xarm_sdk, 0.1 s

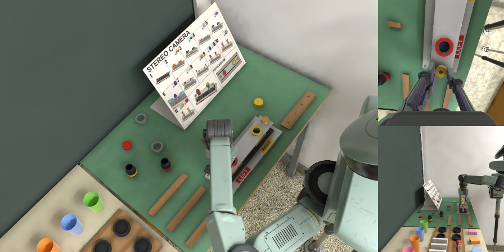R 543 -24 915, 0 0 -100, -99 14 0, 25. Base. Camera 323 447 2007, 30 -45 -84, -91 -40 -11
arm.set_servo_cartesian([543.2, -23.8, 915.5, -179.9, 0.0, -98.3])
arm.set_gripper_position(177)
base.move(0.0, 0.0, 0.0)

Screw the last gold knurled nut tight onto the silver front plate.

arm.set_servo_cartesian([543.0, -23.8, 915.6, -179.9, 0.0, -120.8])
arm.set_gripper_position(116)
